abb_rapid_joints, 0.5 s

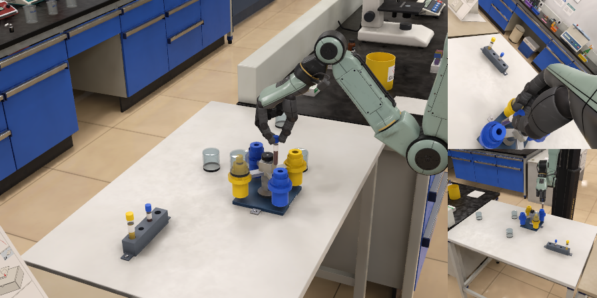R joints -28 3 137 7 -103 -7, 434 242 1059, 0 1 -100, 77 64 1, 5, tips 20 41 148, 30 65 150, 8 65 150, -13 52 68. Torso joints 741. Base. Camera -545 1249 1755, 68 -58 -46, -66 -75 -3
MoveAbsJ [-28.5,2.9,136.9,7.1,-102.7,-7.0], vmax, fine, tool0;
g_MoveTo 5.5;
Set_thumb [19.9,40.8,148.3];
Set_index [30.5,65.4,150.0];
Set_middle [8.3,65.5,149.9];
Set_ring [-13.4,52.1,67.8];
Set_torso [741.2];
Set_base [0.0,0.0,0.0];

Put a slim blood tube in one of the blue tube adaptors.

MoveAbsJ [-27.4,1.1,136.6,7.6,-101.5,-8.3], vmax, fine, tool0;
g_MoveTo 0.0;
Set_thumb [21.0,51.4,145.1];
Set_index [29.6,58.8,147.5];
Set_middle [7.7,60.3,147.4];
Set_ring [-13.3,52.2,67.8];
